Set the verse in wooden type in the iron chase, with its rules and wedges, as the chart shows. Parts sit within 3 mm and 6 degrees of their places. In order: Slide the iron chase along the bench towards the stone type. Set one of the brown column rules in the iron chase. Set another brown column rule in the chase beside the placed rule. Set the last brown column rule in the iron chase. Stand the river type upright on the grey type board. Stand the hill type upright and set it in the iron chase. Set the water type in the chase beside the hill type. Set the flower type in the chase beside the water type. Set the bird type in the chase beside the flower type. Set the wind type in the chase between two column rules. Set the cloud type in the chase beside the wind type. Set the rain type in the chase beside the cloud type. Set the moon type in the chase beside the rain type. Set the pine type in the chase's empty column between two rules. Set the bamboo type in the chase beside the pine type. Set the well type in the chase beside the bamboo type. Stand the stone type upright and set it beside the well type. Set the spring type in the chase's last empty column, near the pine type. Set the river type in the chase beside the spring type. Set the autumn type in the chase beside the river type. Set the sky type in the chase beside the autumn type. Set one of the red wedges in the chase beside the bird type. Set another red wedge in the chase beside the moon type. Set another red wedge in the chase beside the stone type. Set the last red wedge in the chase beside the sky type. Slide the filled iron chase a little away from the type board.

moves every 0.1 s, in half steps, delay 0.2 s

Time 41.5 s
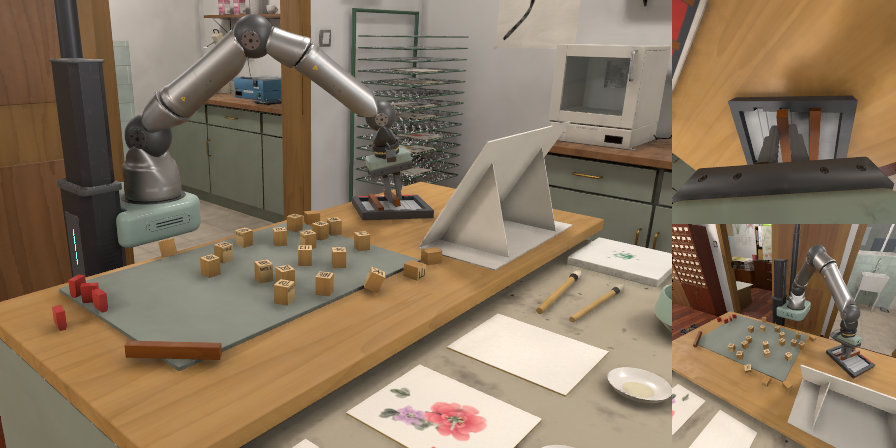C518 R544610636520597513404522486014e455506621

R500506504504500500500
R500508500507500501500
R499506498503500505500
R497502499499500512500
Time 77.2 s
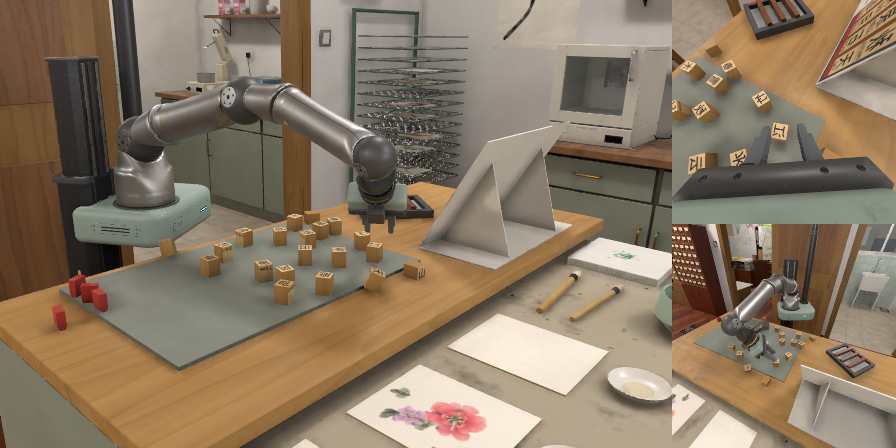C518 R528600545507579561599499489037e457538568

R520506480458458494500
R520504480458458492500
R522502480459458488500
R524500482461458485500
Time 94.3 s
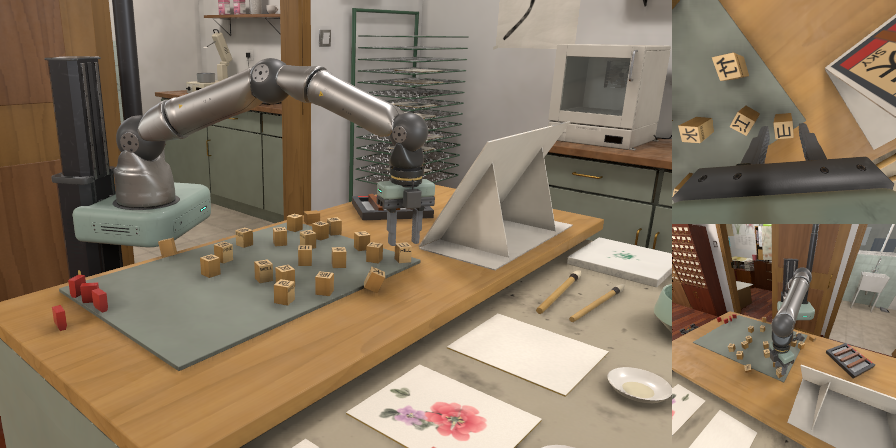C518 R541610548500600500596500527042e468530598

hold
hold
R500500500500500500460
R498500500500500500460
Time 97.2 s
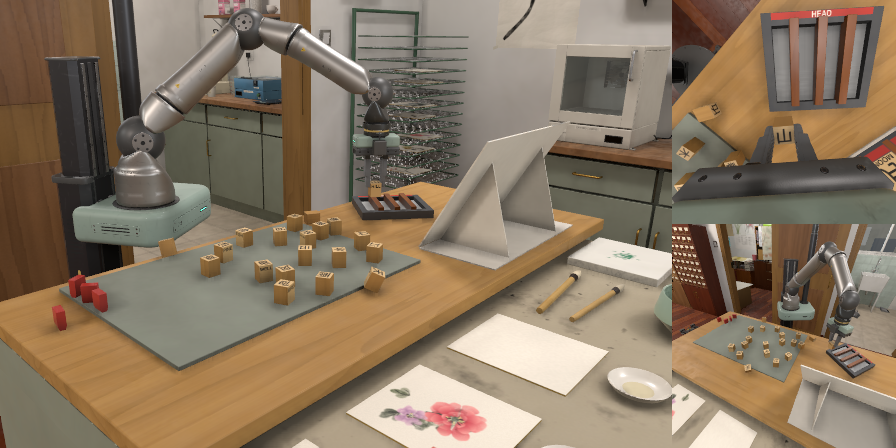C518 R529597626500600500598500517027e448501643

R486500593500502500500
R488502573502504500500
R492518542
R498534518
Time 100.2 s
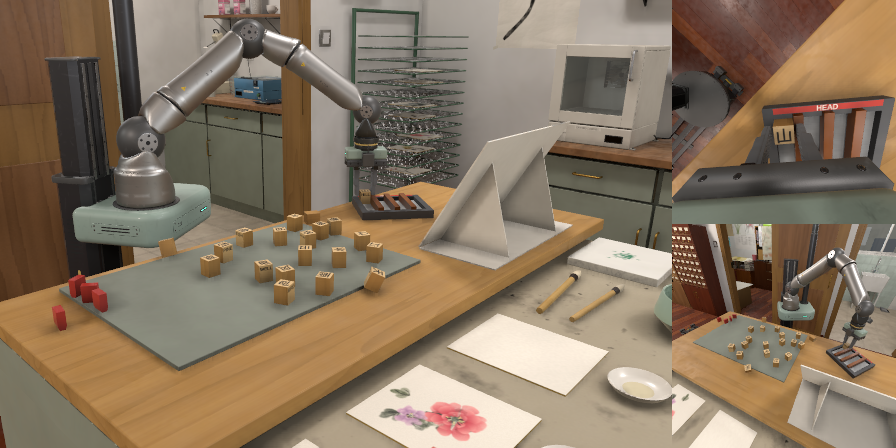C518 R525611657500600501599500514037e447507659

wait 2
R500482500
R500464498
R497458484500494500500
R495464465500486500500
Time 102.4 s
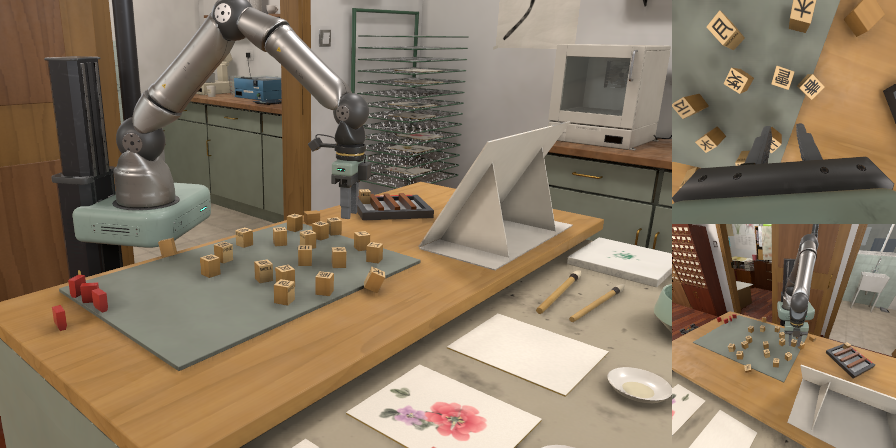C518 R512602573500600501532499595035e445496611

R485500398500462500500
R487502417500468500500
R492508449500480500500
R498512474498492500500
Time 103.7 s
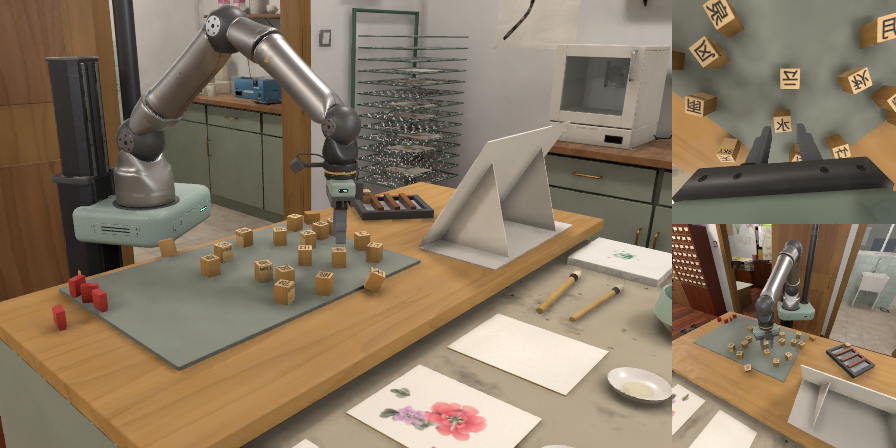C518 R506605540500600500490500600041e446502591

R500526500
R500524500
R500514500
hold
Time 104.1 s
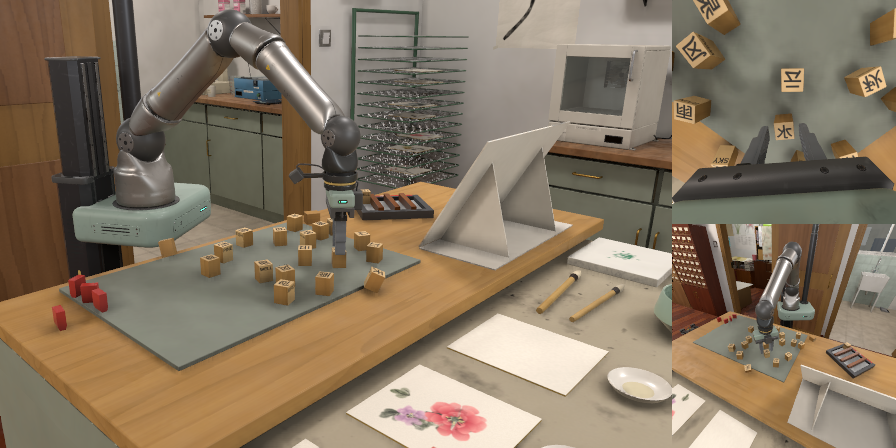C518 R506611540500600500490500600042e447505589

hold
R500500500500500500460
R500500500500500500460
R500500500500500500473
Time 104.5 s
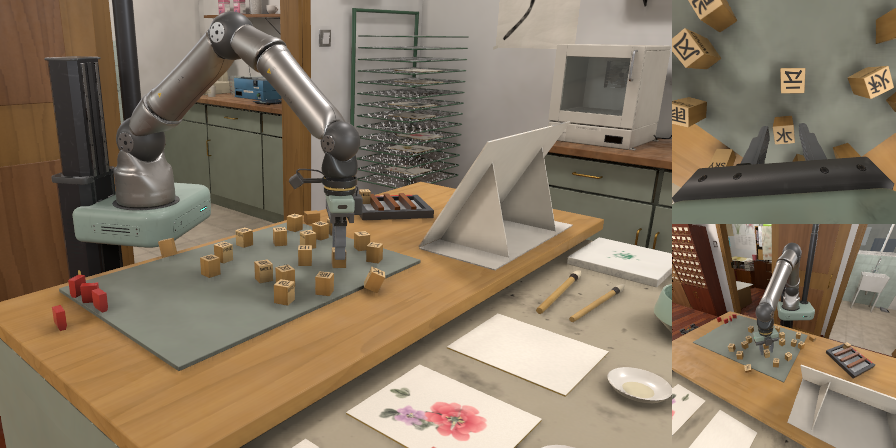C518 R506612540500600500490500600042e448505589

hold
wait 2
R500480500
R500458500
R500436502500502500500e485476517
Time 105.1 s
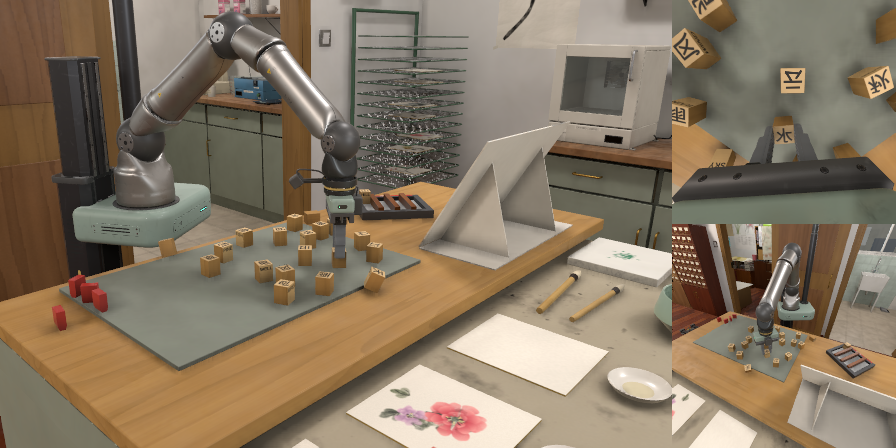C518 R506612540500600500490500600027e448505589

R501430508500504500500e482474523
R505448531500512500500e485476529
R507472555500522500500e493480538
R515490586500532500500e498480552
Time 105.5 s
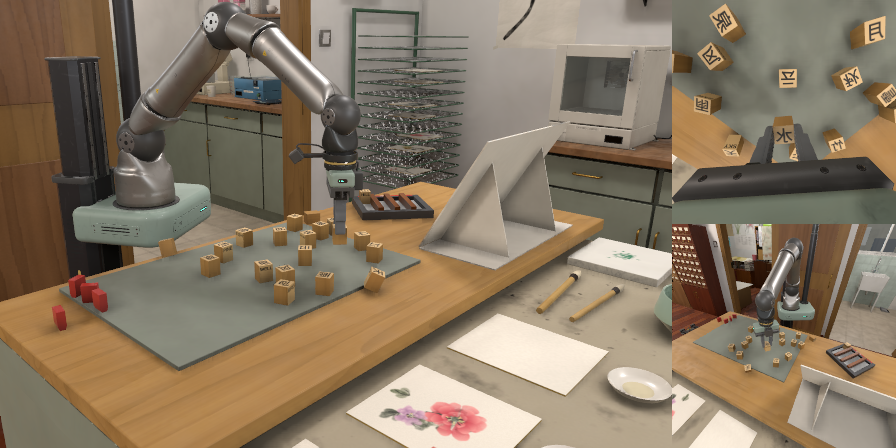C518 R507598541500600500493500600027e444500592

R519498606500542500500e499482562
R520502618502546500500e500484568
R520500620502548500500e498486568
R518500620500548502500
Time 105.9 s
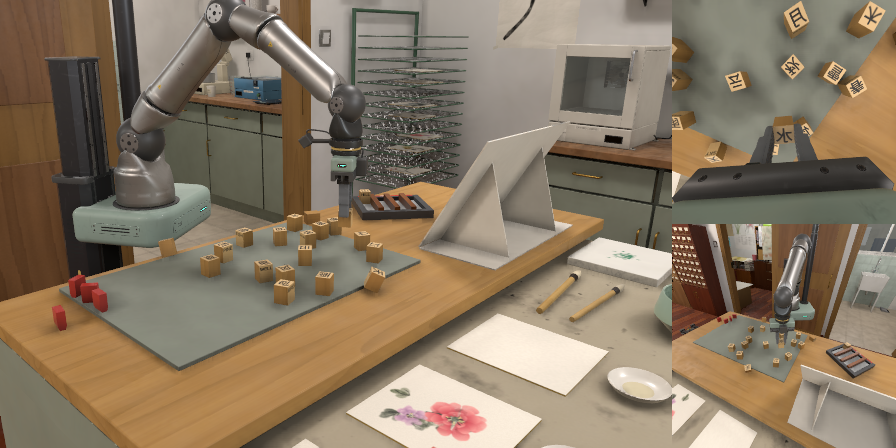C518 R510596561500600500521500598027e443496604

R518500620500548502500
R520500620500548500500
R520500620502548500500
R520500618502548500500
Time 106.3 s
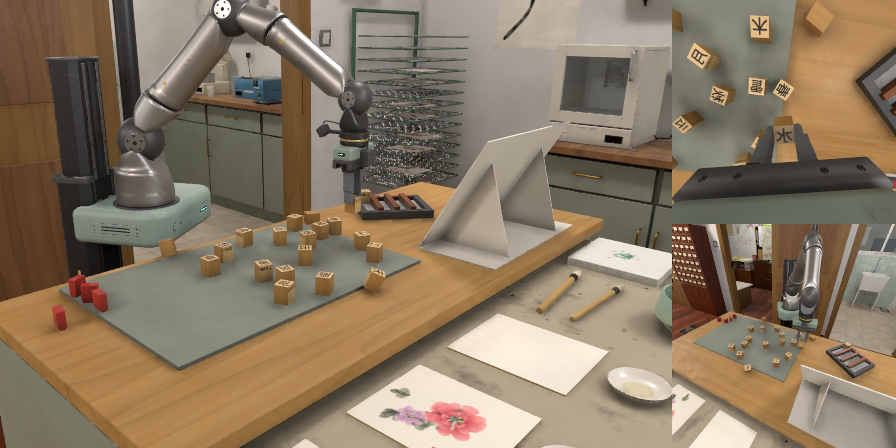C518 R515596588499600500555500584027e443493619

R520500618500548500500
R520500620500548500500
R520500620500548500500
R520500618500548500500
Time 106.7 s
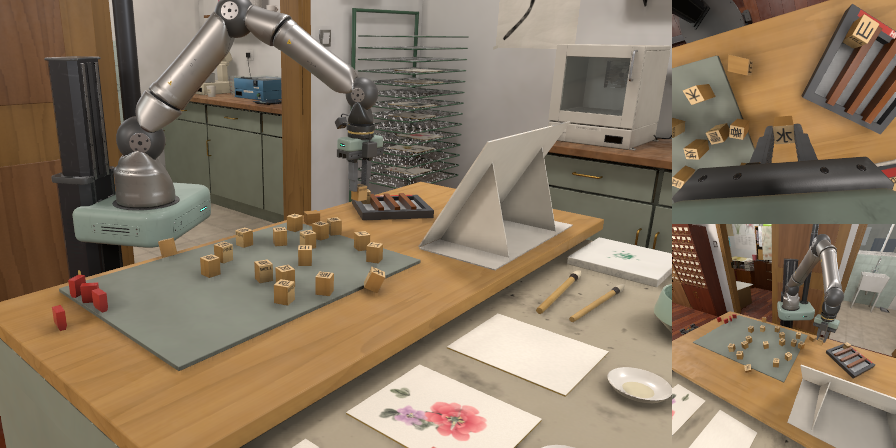C518 R520596615499600500581500558027e443494633

R518500614500546498500
R516502598500540498500e499522558
R512504573502530500500
R506520545502518500500
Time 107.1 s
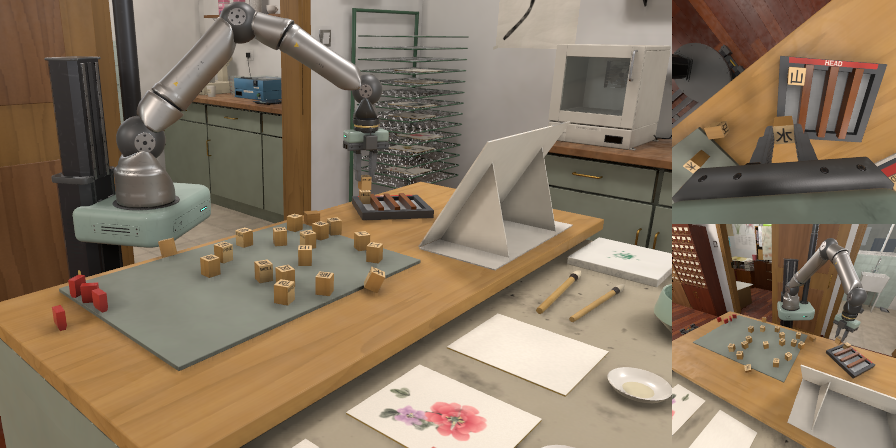C518 R524596641500600500597500526027e443498646

R504534518500508500500
R501538506
R500530500
R500516498
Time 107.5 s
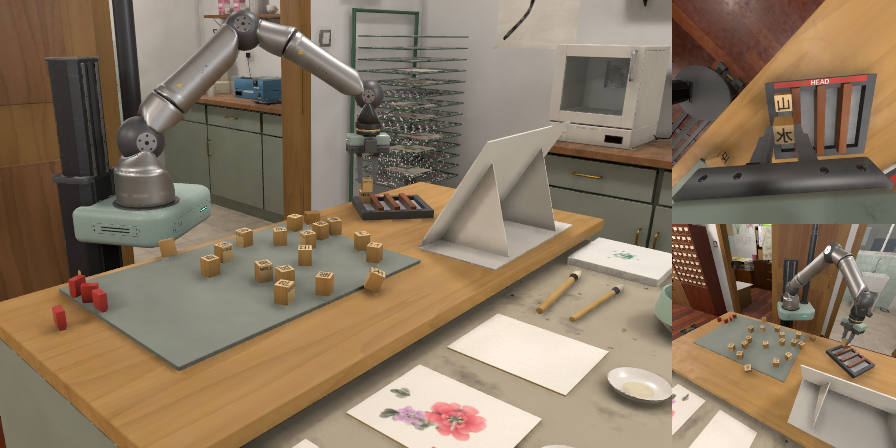C518 R526602649500600500599500514027e445502653

R500506498
R500502498
hold
hold
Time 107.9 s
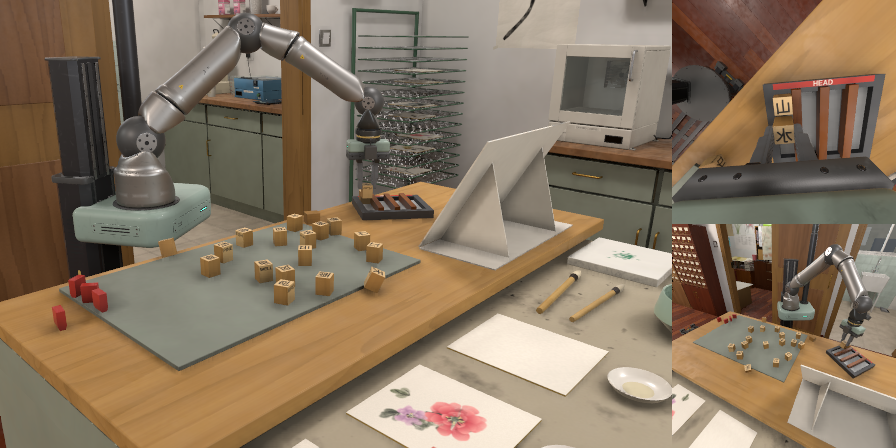C518 R526605649500600500599500514027e446504654

hold
R500502502
R500506502
R500510504
R502510504
R504508504
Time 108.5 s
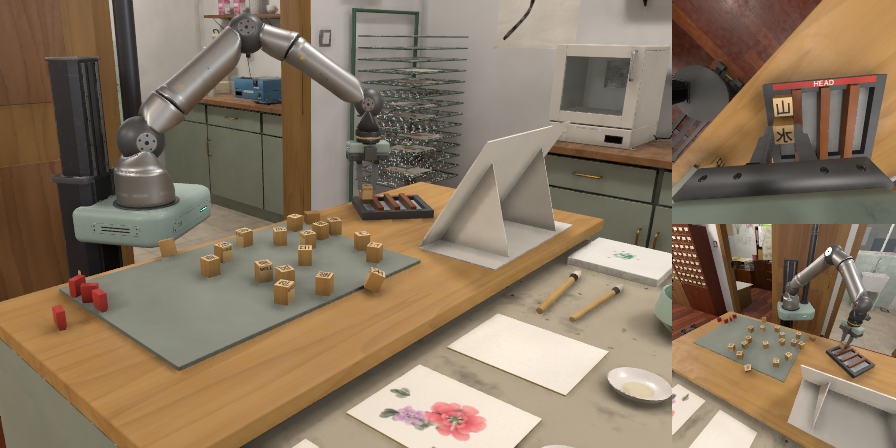C518 R526606649500600500599500514027e446504654

R502510502
R500512502
R500512502
R498510502
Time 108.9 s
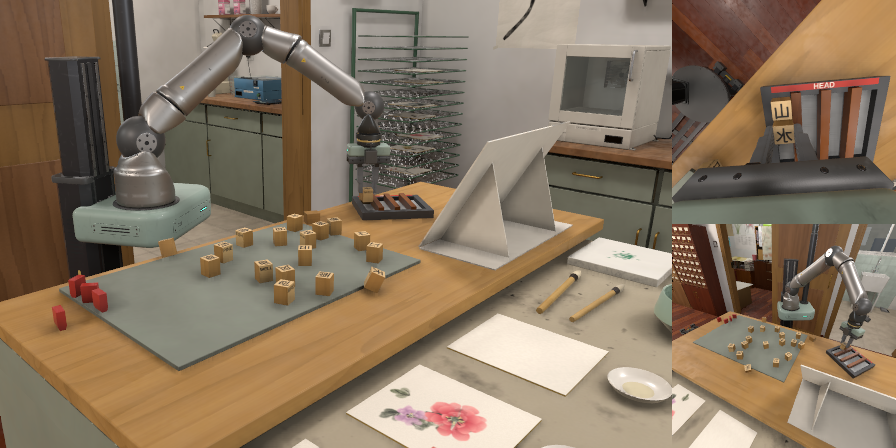C518 R526608650500600500599500514027e447505654

R498510502
R500510502
R500508502
hold
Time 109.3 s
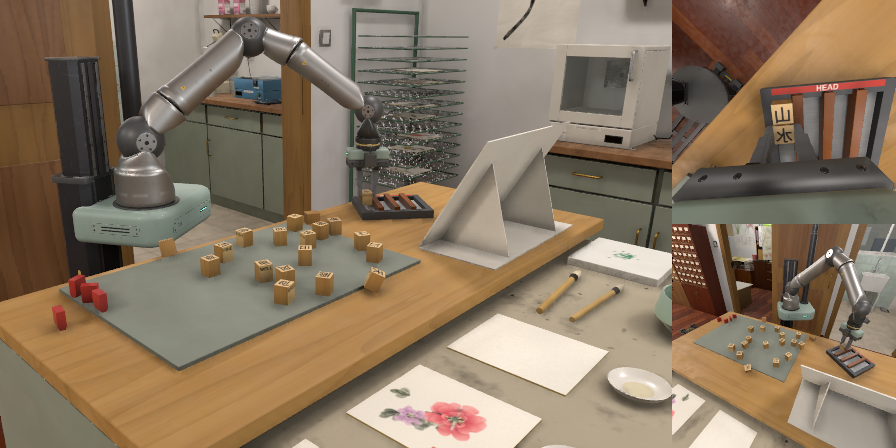C518 R526611650500600500599500514027e448506655

hold
R500500500
hold
R500500500500500500510
R500500500500500500508
hold
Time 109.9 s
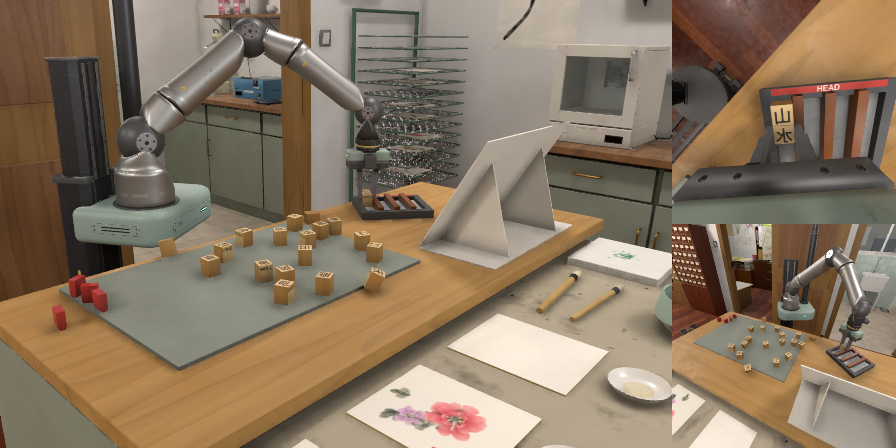C518 R526611650500600500599500514027e448507655

hold
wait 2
R500480500
R498460498
R487452487
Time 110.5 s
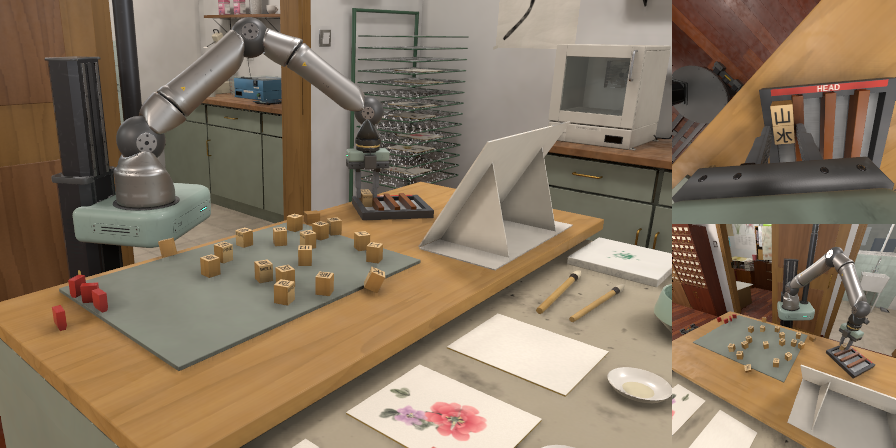C518 R526611650500600500599500514035e448507655

R472458472500500498500
R452474450
R434492432502502496500
R422500421502502496500
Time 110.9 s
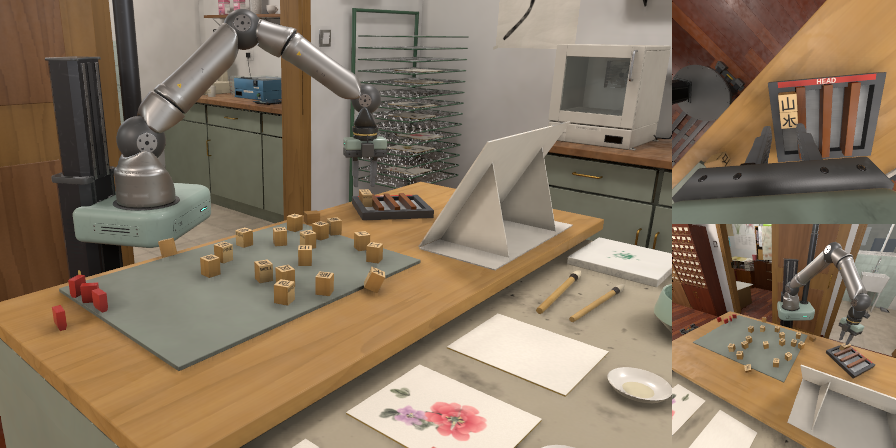C518 R523602647501600500599499514035e443500652

R415500416502500496500
R415500416502500496500
R413498416
R413500418500502498500
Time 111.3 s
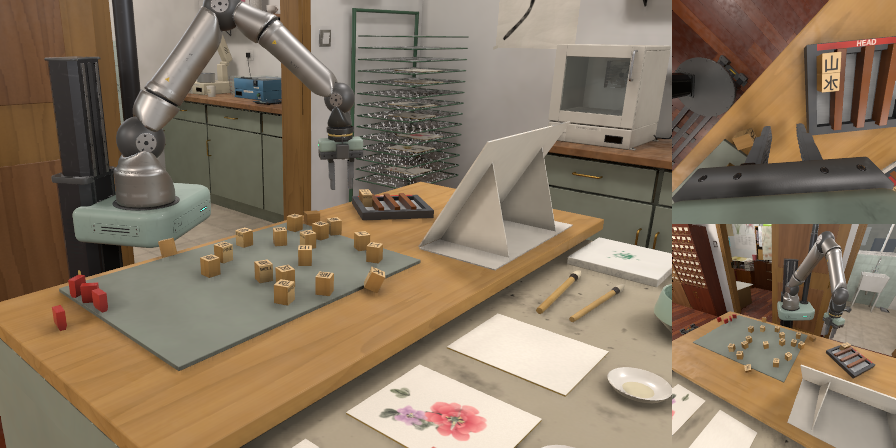C518 R504601628505600502599495513035e429486640

R413500420500502496500
R413500420502500496500
R413500420502500496500
R411500420500502496500
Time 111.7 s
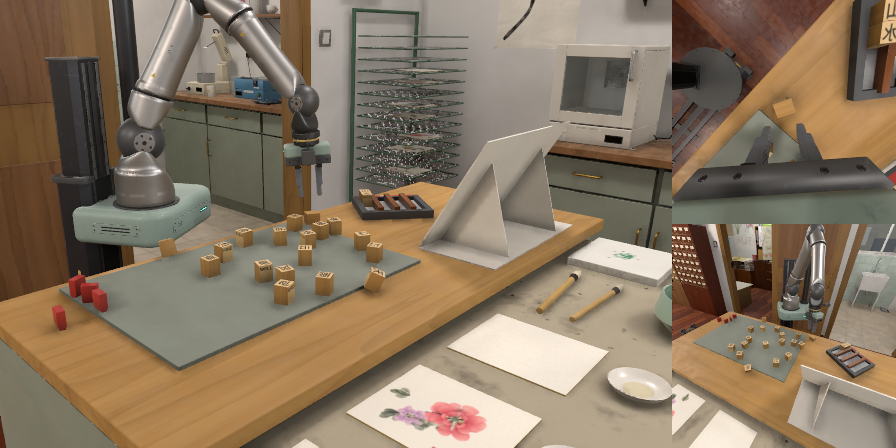C518 R486601613507600503599492512035e420480632

R410500422500502496500
R410500424
R408500424502500498500
R406500424502500496500
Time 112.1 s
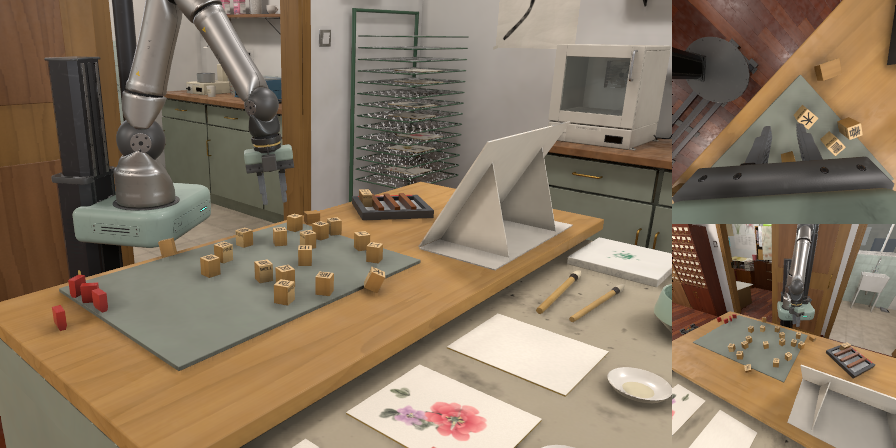C518 R466601595511599504599488512035e406475622

R406500424500502496500
R408500426500502498500
R408500428500500498500
R406500426500500496500
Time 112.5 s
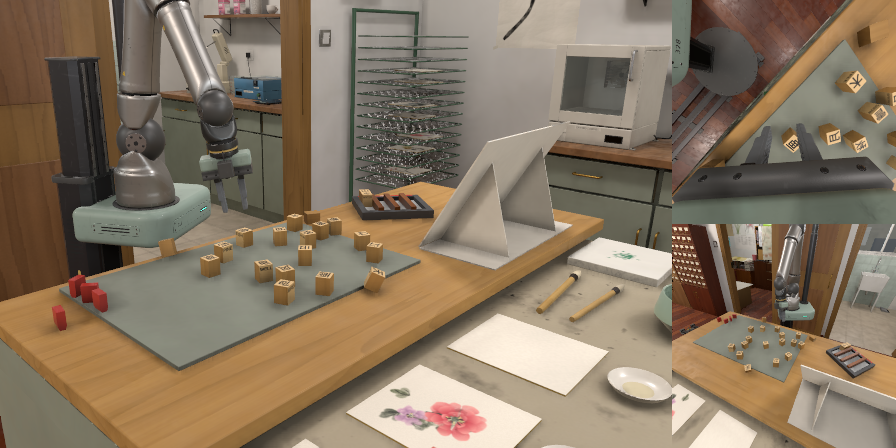C518 R445601578514599506598485511035e394473615

R406502428502502496500
R415502434
R430504446500500500500e538506479
R455512466500500498500e544508478
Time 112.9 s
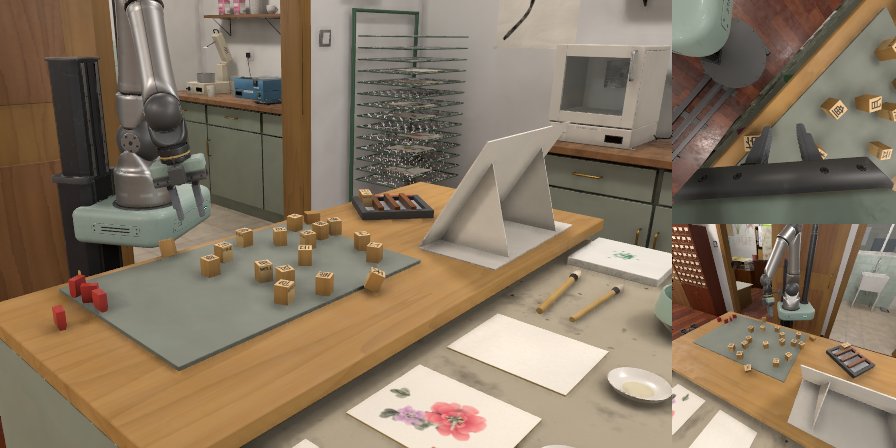C518 R421601561518598507598481510035e392473611

R477518482e540508479
R491512491e525506486
R498506496
hold
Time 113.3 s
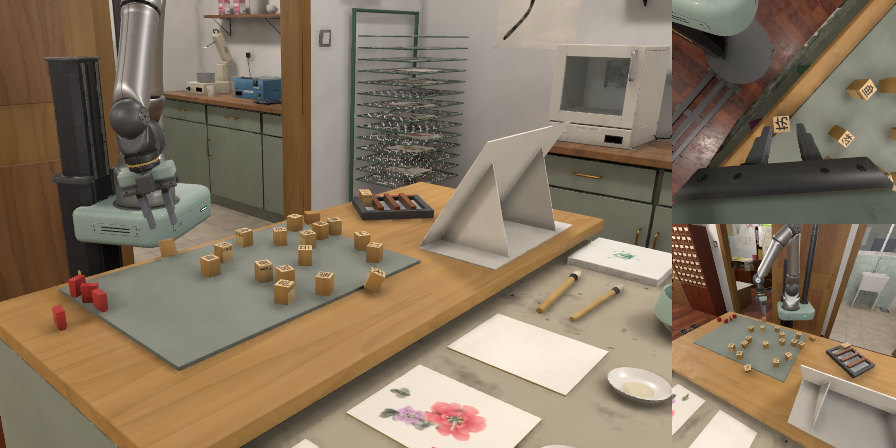C518 R412603555519598508597480510035e399475607

hold
R500500500
hold
hold
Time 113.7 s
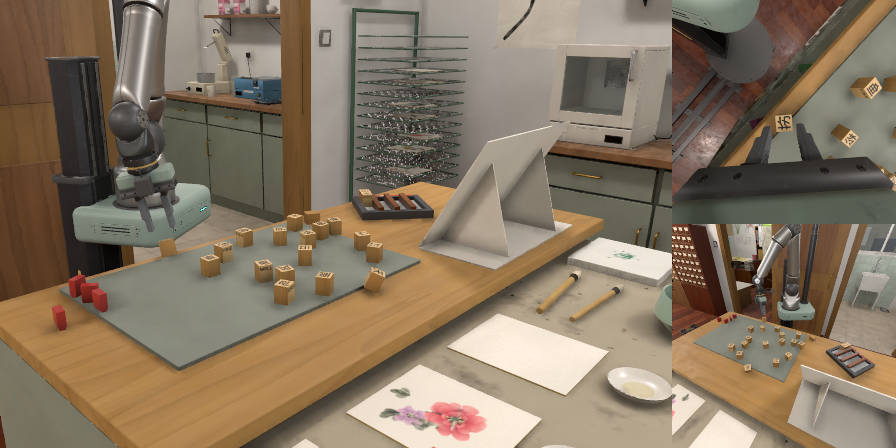C518 R412604555519598508598480510035e401475606

R502510498504500498507
R504520498506500499500
R506526499504500498500
R504526502
R504526502
